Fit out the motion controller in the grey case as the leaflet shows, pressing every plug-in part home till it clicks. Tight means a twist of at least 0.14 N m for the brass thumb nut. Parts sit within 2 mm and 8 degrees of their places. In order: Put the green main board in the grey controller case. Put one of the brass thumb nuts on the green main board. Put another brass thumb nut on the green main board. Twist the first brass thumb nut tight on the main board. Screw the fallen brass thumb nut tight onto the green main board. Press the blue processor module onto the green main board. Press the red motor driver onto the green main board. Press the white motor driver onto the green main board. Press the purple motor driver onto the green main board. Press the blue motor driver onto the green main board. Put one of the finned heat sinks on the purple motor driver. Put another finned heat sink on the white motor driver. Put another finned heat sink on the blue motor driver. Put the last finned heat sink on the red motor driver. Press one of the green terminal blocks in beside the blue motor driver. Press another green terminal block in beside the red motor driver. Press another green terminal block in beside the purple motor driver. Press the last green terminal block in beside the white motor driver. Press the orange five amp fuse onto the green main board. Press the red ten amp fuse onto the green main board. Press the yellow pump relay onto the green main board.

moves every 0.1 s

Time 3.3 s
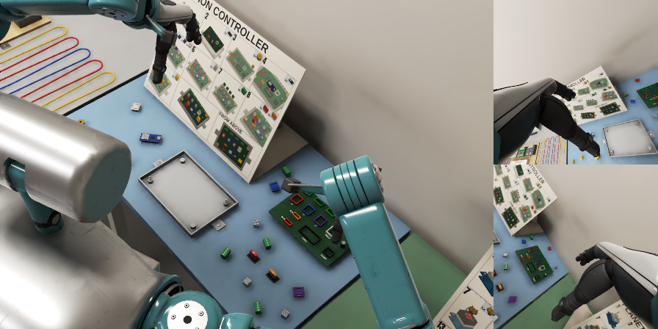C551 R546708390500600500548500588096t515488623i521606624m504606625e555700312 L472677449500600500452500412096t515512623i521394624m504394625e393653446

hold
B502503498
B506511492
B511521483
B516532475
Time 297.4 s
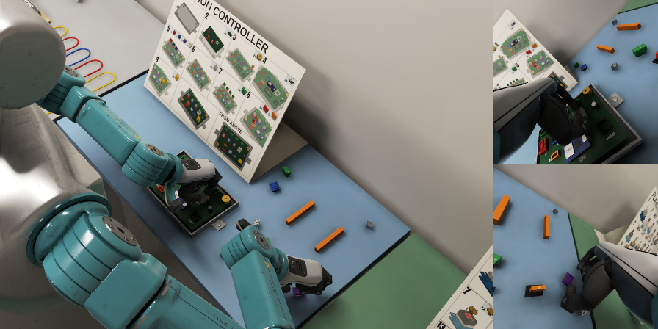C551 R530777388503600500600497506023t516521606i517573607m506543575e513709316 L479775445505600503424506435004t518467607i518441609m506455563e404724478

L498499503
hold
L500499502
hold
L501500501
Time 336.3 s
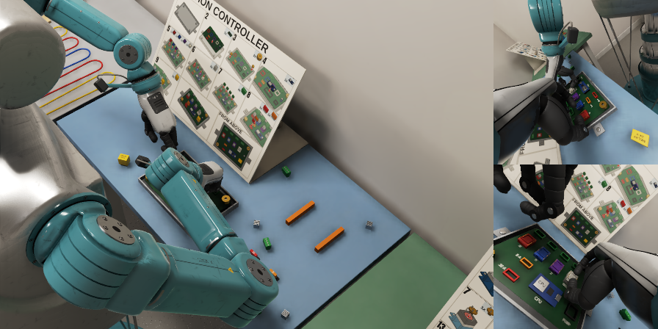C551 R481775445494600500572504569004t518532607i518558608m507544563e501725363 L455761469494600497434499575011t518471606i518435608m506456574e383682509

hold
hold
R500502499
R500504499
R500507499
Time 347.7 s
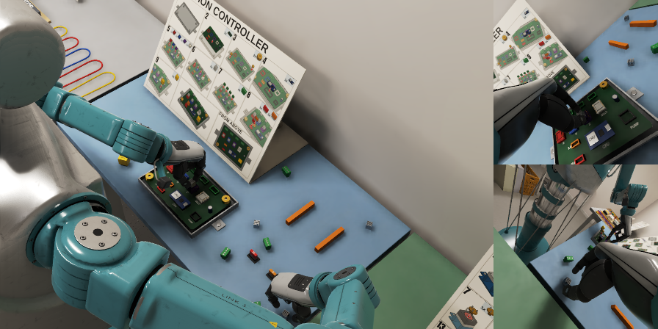C551 R523773377498600502421497562018t515524624i515570625m506544574e523682313 L473770452503600497426501432000t515464624i516443625m507456563e392729478

L500503500
hold
Lt503487496m500499500
hold
hold
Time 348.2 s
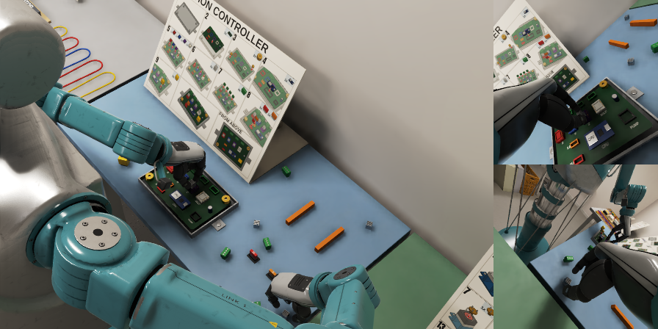C551 R523773377498600502421497562018t515524624i515570625m506544574e523682313 L473771452503600498426501432000t516464624i516443625m507455563e392729477

L500502500t502482493i503517493
L500504500t502479492i503520492
L499507499
L498509499i504520492
L498510500t503479492
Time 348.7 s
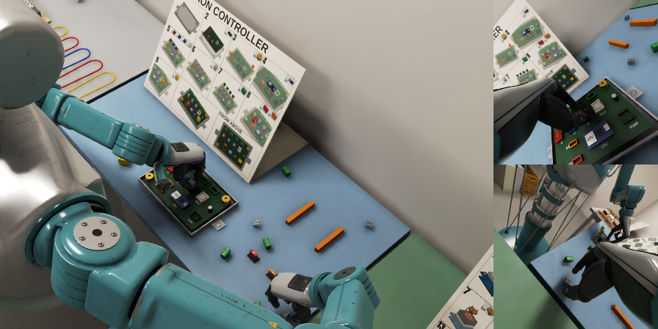C551 R523773377498600502421497562018t515524624i515570625m506544574e523682313 L473771452504600498426502432000t516463624i519443625m507455563e391730477

L498510500
hold
L500508498
L501503498
L501498498
L502498498
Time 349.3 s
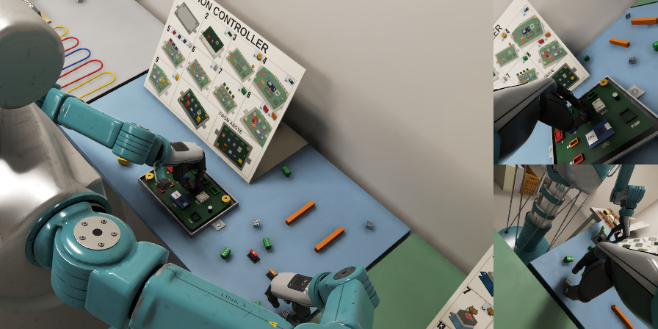C551 R523773377498600502421497562018t515524624i515570625m506544574e523682313 L473771453503600498427501432000t517464624i523443626m507455563e391730477

hold
hold
hold
R501502500t500503500i500498500 L502498498t500484494i497516493
R501505501499500500500t500505500i500496500 Lt500494498i498505498
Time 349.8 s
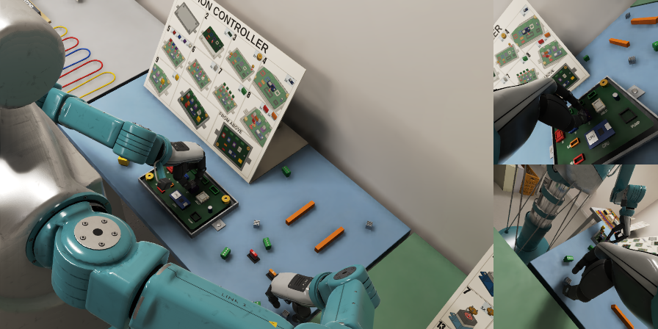C551 R523774377498600502421497562016t515525624i516569625m506544574e523682313 L473771453503600498427501432000t517464624i521443626m507455563e391730477

R500507502t500505500 L502495498t500501500i501500500
R500507501t500505500i500496500 L501492499t501501500i503499500
R500506500t500504500i500496500 L501492500500501500500t501501500i502499500
R500505500t500504500i500496500 L500494503500503500500t501502500i501498500
Rt500504500i500496500 L501495510501510500500t499506500i498494500m500501503e496489517
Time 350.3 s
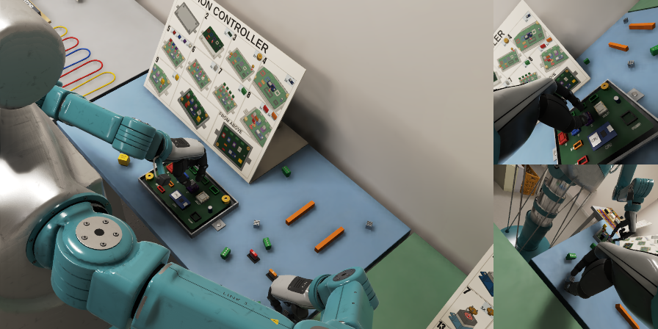C551 R523777377498600501421497562006t515532624i516563625m506544574e523684315 L473768453503600498424501435004t517467624i523440626m507455563e392729478

Rt500504500i500495500 L503494518501519500500t499510500i498490500m500501506
Rt500504500i500495500 L505492528501530501500t498508500i496491500m500500506
Rt500504500i500495500 L506489535501538500500i495495500m500500506
Rt500502499i500498499 L506488536501540500500m499500505
R500499500t500507497i501493497m500500498 L505489533501537499500i497499499m499501504
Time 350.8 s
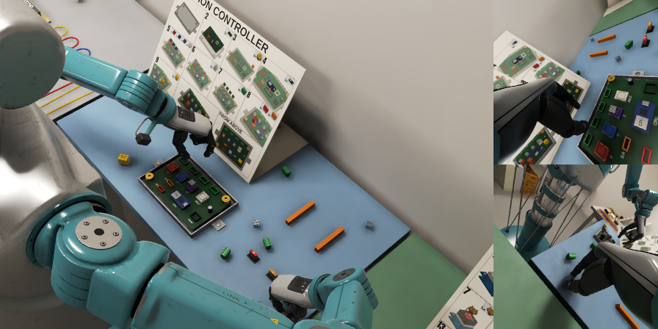C551 R523777377498600501421498562001t515535625i516559626m506544574e523684315 L475764467501600499402501482017t516476624i517431626m506456572e385714495

R500494500t501512496i502489496m500500497 L504491525501527498500
R499487502500501500500t501513496i502488496m500500497 L503494517500517498500i499500500
R494480509500507500500m500500497 L501498508500508500500
R488479517500514500500m500500497 L500499503500503500500i499500500
R480485530500523500500m500500497 L500500500
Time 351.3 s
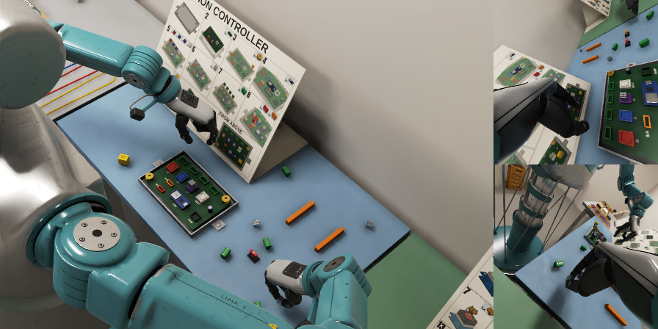C551 R521769381498600502428498569000t515536624i516558625m506544570e523681312 L477761474503600500401503510018t515476624i516430626m506457574e383706501

R474493539500530500500m500500497e505490508
R476497537500527500500e508490515
R483498527501520500500m500500497
R486499521501516501500
R486499519501515501500m500500497e504502512
